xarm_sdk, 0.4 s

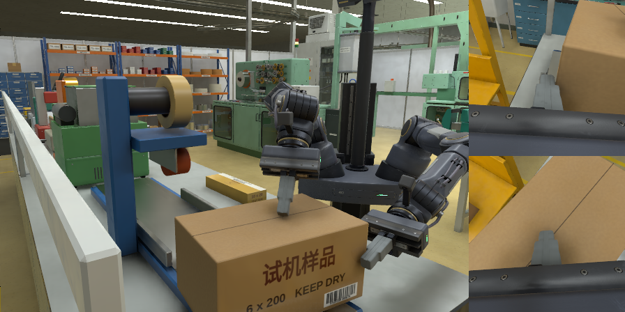R 808 -253 198, 63 -8 -77, -12 -99 1, 0. L 821 -99 116, 76 -58 -28, -61 -79 -1, 0. Camera 1423 -224 431, -96 -19 -21, -19 98 0
right.set_servo_cartesian([808.2, -253.2, 198.1, 179.5, -39.2, -6.8])
right.set_gripper_position(0)
left.set_servo_cartesian([821.4, -99.1, 116.4, -178.9, -73.5, -38.6])
left.set_gripper_position(0)

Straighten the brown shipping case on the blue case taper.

right.set_servo_cartesian([809.3, -249.8, 178.5, 179.7, -37.8, -6.6])
right.set_gripper_position(2)
left.set_servo_cartesian([785.0, -112.3, 114.2, -179.6, -72.9, -38.8])
